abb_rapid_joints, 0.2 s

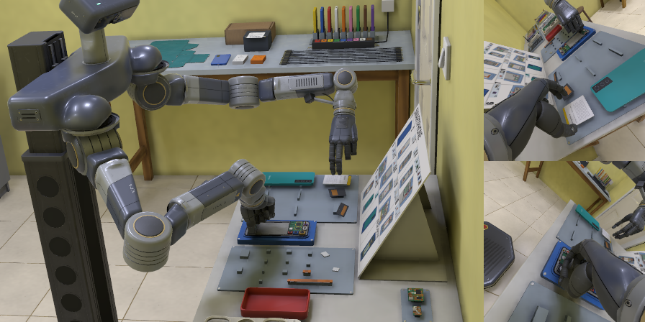R joints 48 69 -93 103 92 -61 -40, 396 -57 15, 0 2 -100, 0 100 2, 0, tips 18 40 106, 20 51 108, 6 44 72, -10 40 64, -22 39 58. L joints 34 77 -64 37 100 -95 -91, 591 258 58, 0 -3 -100, 5 100 -3, 65, tips 15 -7 124, 24 -87 126, 6 -87 125, -10 -41 66, -22 -39 60. Torso joints 494. Base. Camera 700 -1602 895, -19 90 -40, 98 17 -8
T_ROB_R: MoveAbsJ [47.9,69.0,-93.1,103.0,92.3,-61.1,-40.4], vmax, fine, tool0;
T_ROB_R: g_MoveTo 0.0;
T_ROB_R: Set_thumb [17.6,39.8,106.3];
T_ROB_R: Set_index [19.8,51.2,107.5];
T_ROB_R: Set_middle [6.5,43.9,71.9];
T_ROB_R: Set_ring [-9.7,40.4,64.2];
T_ROB_R: Set_little [-21.7,39.1,57.7];
T_ROB_L: MoveAbsJ [34.2,76.7,-64.4,37.2,100.2,-95.5,-90.5], vmax, fine, tool0;
T_ROB_L: g_MoveTo 65.5;
T_ROB_L: Set_thumb [15.3,-6.7,124.4];
T_ROB_L: Set_index [24.0,-86.9,125.6];
T_ROB_L: Set_middle [6.3,-87.4,125.4];
T_ROB_L: Set_ring [-9.7,-40.6,66.1];
T_ROB_L: Set_little [-21.5,-39.2,59.6];
Set_torso [494.1];
Set_base [0.0,0.0,0.0];

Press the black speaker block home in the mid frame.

T_ROB_R: MoveAbsJ [48.1,68.8,-93.4,103.2,92.1,-61.0,-40.5], vmax, fine, tool0;
T_ROB_R: g_MoveTo 0.5;
T_ROB_R: Set_thumb [18.2,41.7,105.2];
T_ROB_R: Set_index [20.2,49.0,106.2];
T_ROB_R: Set_middle [6.5,43.9,68.9];
T_ROB_R: Set_ring [-9.7,40.4,61.2];
T_ROB_R: Set_little [-20.7,40.1,55.8];
T_ROB_L: MoveAbsJ [34.1,76.7,-64.4,37.1,100.2,-95.5,-90.5], vmax, fine, tool0;
T_ROB_L: g_MoveTo 66.0;
T_ROB_L: Set_thumb [15.3,-6.5,124.4];
T_ROB_L: Set_middle [5.9,-87.5,125.3];
T_ROB_L: Set_ring [-9.7,-40.6,66.5];
T_ROB_L: Set_little [-21.4,-39.1,59.9];
